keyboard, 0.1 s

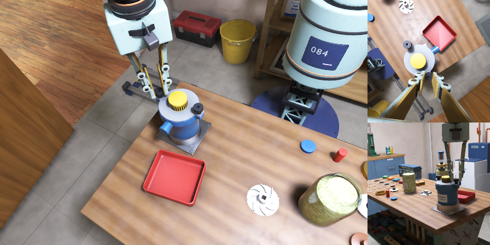R -126 496 455, 0 100 0, -95 0 -31, 24. Camera 1481, -9 83 55, 99 11 0

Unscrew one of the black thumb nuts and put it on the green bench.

> q9 x24
